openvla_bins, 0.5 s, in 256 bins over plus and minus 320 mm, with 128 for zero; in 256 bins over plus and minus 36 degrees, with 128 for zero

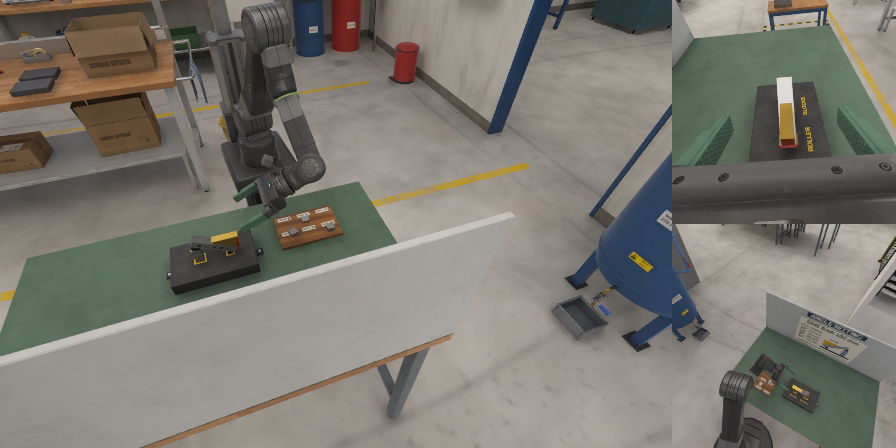R -256 -34 915, -85 52 10, -34 -68 65, 110. Base. Camera 816, -1 -69 -72

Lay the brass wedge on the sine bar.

133 121 123 128 128 128 255 128 128 128
